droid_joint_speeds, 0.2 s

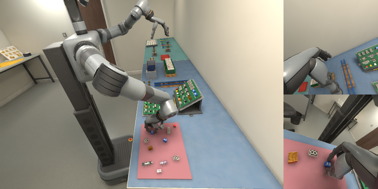R joints 43 84 -83 106 118 -64 -123, 323 -357 881, 0 0 -100, -72 70 0, 12, tips 17 27 124, 25 66 125, 6 44 75, -13 41 66. L joints 74 60 -45 123 66 -98 71, 551 95 1322, 0 0 -100, -100 0 0, 96, tips 17 13 122, 29 -106 123, 6 -107 125, -18 -107 121. Torso joints 803. Base. Camera 221 -877 1509, 11 82 -56, 97 -22 -12

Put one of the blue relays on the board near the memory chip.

[-0.03, -0.05, -0.01, -0.05, -0.02, 0.03, -0.02, 0.96, 0.000, 0.015, 0.000, -0.005, -0.015, 0.000, 0.000, 0.000, 0.000, 0.000, 0.000, 0.000, 0.00, 0.00, 0.00, 0.00, 0.00, 0.00, 0.00, 0.00, 0.000, 0.000, 0.000, 0.000, 0.000, 0.000, 0.000, 0.000, 0.000, 0.000, 0.000, 0.000, 0.000, 0.000, 0.000, 0.00]
